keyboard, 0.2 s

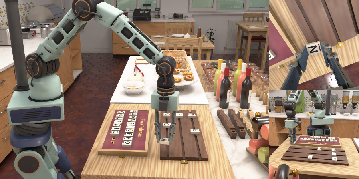R 109 559 1056, 0 100 0, 96 0 -27, 35. Base. Camera 629, 0 33 95, 100 1 0

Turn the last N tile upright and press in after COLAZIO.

> a19 r5 w9 e18 x9
